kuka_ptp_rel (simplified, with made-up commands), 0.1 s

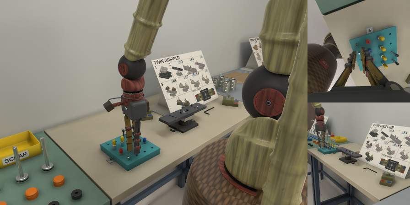R joints 0 -1 43 113 -2 24 117, 419 1 64, 0 -2 -100, 91 -42 1, 17. Torso joints 262. Camera -35 507 504, 55 -74 -38, -80 -60 1

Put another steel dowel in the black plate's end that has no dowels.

PTP_REL {A1 -0.08, A2 0.45, A3 0.37, A4 -0.25, A5 -0.17, A6 -0.54, A7 0.47}
